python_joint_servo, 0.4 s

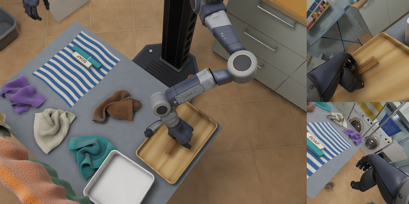R joints 90 55 -60 106 66 -88 -11, 418 -413 132, 0 0 -100, 99 17 0, 50, tips 15 15 125, 21 79 125, 4 79 125, -12 80 122, -27 82 109. L joints 53 87 -110 82 57 -90 125, 498 418 25, 0 1 -100, -1 -100 -1, 15, tips 17 -26 107, 18 -66 108, 6 -44 65, -10 -41 58, -21 -41 53. Torso joints 544. Base. Camera 766 494 1099, -30 -23 -93, -61 79 0
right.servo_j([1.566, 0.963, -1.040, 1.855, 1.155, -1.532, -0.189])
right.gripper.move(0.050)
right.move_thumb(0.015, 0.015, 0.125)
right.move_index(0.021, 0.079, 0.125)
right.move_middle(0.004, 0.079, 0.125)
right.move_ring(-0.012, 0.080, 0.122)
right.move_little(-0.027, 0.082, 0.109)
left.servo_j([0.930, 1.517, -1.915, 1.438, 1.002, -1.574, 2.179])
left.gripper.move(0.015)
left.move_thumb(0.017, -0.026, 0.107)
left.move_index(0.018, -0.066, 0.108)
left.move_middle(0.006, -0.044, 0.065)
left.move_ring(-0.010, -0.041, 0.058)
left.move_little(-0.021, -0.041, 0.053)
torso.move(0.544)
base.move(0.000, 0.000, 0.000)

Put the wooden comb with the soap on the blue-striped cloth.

right.gripper.move(0.049)
left.servo_j([0.934, 1.530, -1.902, 1.447, 1.012, -1.587, 2.172])
left.gripper.move(0.000)
left.move_thumb(0.017, -0.029, 0.105)
left.move_index(0.018, -0.061, 0.107)
